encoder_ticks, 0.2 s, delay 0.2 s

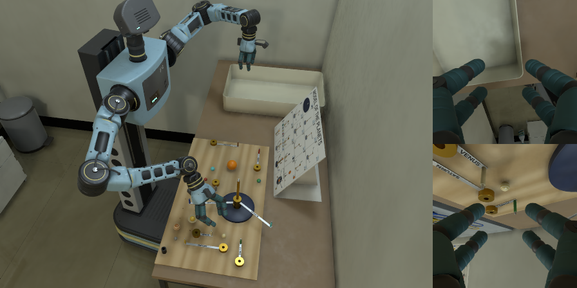R joints 62 77 -84 125 28 -69 -2, 498 -354 94, 62 -28 -74, 42 91 0, 43, tips 19 -29 131, 19 30 131, -19 29 131, -19 -30 131. L joints 144 82 -126 114 104 -103 122, 386 370 272, 0 0 -100, 0 -100 0, 43, tips 19 30 131, 19 -29 131, -19 -29 131, -19 29 131. Torso joints 669. Base. Camera 738 -1008 1175, -24 66 -71, 94 34 0
2748,2925,1095,3467,2366,1263,2025,43,19,-29,131,19,30,131,-19,29,131,-19,-30,131,3684,2976,615,3350,3230,877,3437,43,19,30,131,19,-29,131,-19,-29,131,-19,29,131,669,0,0,2048

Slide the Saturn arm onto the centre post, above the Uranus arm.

2743,2890,1074,3278,2381,1387,1985,43,19,-29,131,19,30,131,-19,30,131,-19,-30,131,3685,2977,615,3351,3229,876,3437,43,19,30,131,19,-29,132,-19,-29,132,-19,29,132,669,0,0,2048
